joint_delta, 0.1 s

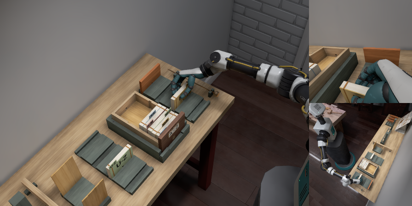R joints 9 57 68 107 -46 -6, 491 -515 936, 30 67 -68, 93 -35 7, 23, tips 15 27 124, 21 65 126, 4 66 125, -12 67 122, -28 69 110. Torso joints 416. Base. Camera 290 478 2123, 19 -60 -78, -97 -23 -6

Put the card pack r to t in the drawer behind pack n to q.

R500500500500500500491t500504500i500494500m500495500r500495500l500494500
